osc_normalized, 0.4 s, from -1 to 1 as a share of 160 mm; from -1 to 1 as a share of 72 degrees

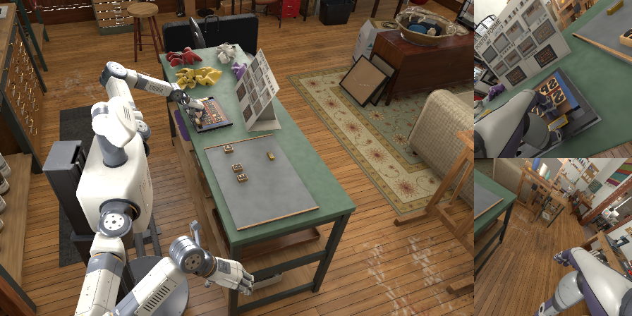R 403 -381 269, 0 0 -100, 100 0 0, 96, tips 15 -12 123, 21 106 124, 4 106 125, -13 107 122, -28 104 102. L 300 676 36, 0 1 -100, -94 -34 0, 24, tips 15 -27 124, 23 -66 125, 6 -66 125, -10 -43 56, -22 -42 51. Base. Camera 363 -861 1249, 7 71 -70, 100 -7 3

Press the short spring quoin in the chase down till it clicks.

[0.000, 0.000, 0.000, 0.000, 0.000, 0.000, -1.00, 0.000, 0.000, 0.000, 0.000, 0.000, 0.000, 0.000, 0.000, 0.000, 0.000, 0.000, 0.000, 0.000, 0.000, 0.000, -0.009, -0.002, 0.072, -0.009, -0.002, -0.014, 0.75, 0.000, -0.048, 0.002, 0.000, 0.036, 0.000, 0.000, 0.047, 0.000, 0.002, 0.015, 0.063, 0.003, 0.016, 0.055, 0.000, 0.000, 0.000]
